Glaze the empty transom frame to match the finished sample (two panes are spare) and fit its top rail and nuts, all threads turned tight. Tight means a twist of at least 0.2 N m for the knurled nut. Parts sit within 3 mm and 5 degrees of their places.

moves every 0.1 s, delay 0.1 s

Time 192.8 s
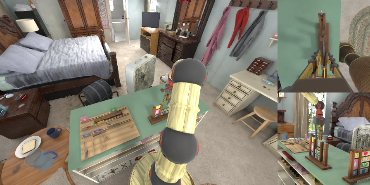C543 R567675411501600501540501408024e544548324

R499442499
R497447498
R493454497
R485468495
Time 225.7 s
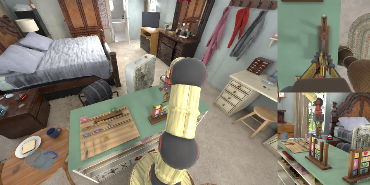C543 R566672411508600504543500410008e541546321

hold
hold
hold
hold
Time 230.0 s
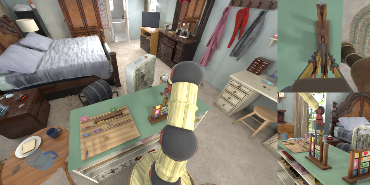C543 R567688411500600500540500408024e546554330

R499468498
R499457498
R499449498
R500444498500500500500
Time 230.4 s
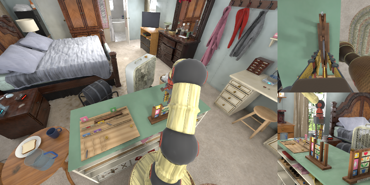C543 R567674411500600501540501408024e544549325

R500443499
R498445498
R495449498
R488461496
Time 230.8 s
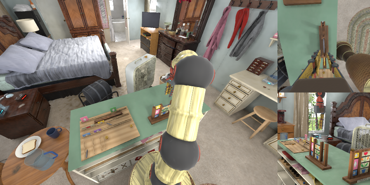C543 R566651411501600501540501408024e541542316

R480473495
R469489493
R461502491
R454513489
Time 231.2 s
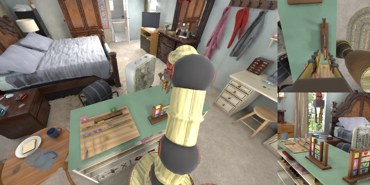C543 R556642409501600501540500408024e538539311

R451517489
R450520488
R450521488
R450520488
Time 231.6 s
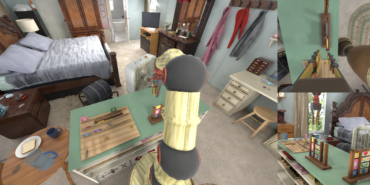C543 R536651405501600501540500408024e532538308

R450520488
R450520488
R449520489
R449520488
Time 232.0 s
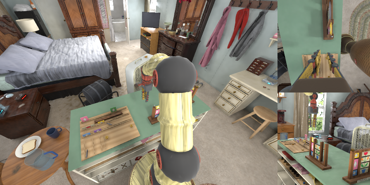C543 R514660401501600501540500408024e526539308

R450521488
R450520488
R450520489
R450520490
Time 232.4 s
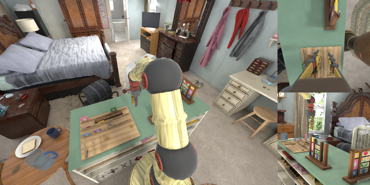C543 R493669397501600501540500408024e519542311

R450521489
R450521489
R450521489
R450520490
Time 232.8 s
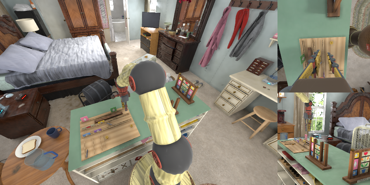C543 R472679392501600501540500408024e510546315

R450520490
R450520490
R450520490
R450520490
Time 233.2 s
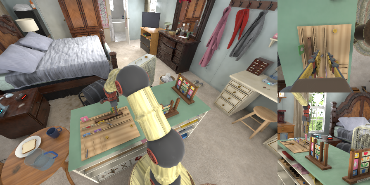C543 R450688388501600501540500408024e498551319

R450521490
R450521490
R451520491
R451520491
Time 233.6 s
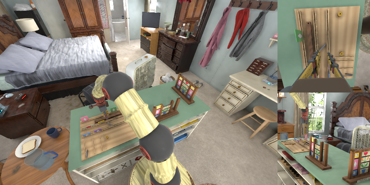C543 R429697384501600501540501408024e485560322

R451520491
R451521491
R451520491
R451520491
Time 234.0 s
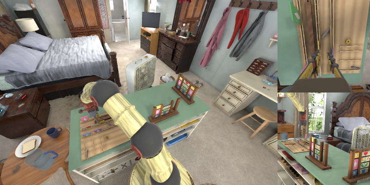C543 R407707380501600501540500408024e471570324

R454519491500499501500
R461516493
R469512495
R479507496
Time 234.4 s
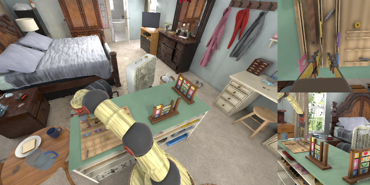C543 R389715376501600501541500409024e459582324

R488504498
R495500500
hold
R501498500
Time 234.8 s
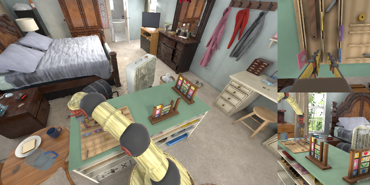C543 R384717375501600501541501409024e455587324

hold
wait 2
R502498501
hold
hold
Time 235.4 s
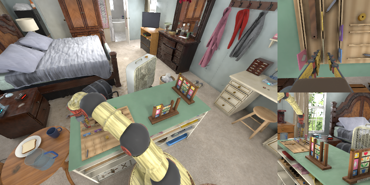C543 R384717376500600501541501409024e455587324

hold
hold
R502498500
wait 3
R502504500500501500500
R502510500
R502514500
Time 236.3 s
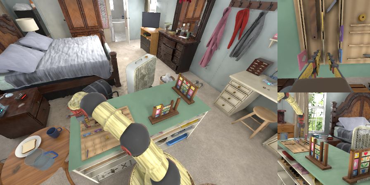C543 R384718376500600501540501409024e455587325

R501513500
R502507500
hold
hold
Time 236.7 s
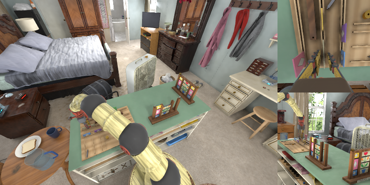C543 R385724376501600501540500408024e454591326

R502498499500500501476
hold
hold
hold
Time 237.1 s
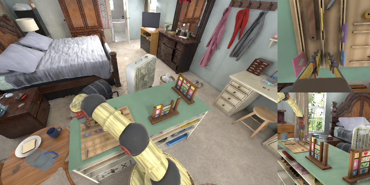C543 R384724376500600501540501408024e454590326

R501498500
hold
hold
hold
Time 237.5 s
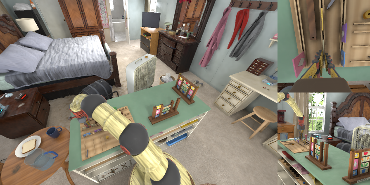C543 R384724376500600501540501408004e454591326

hold
hold
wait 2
R501493499
R502486499
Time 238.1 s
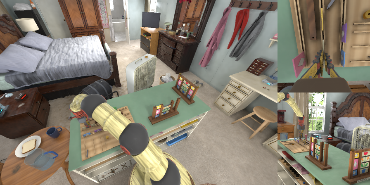C543 R384724376500600501540501408003e454591326

R503476500
R506470501
R513465502
R522463503500500499500
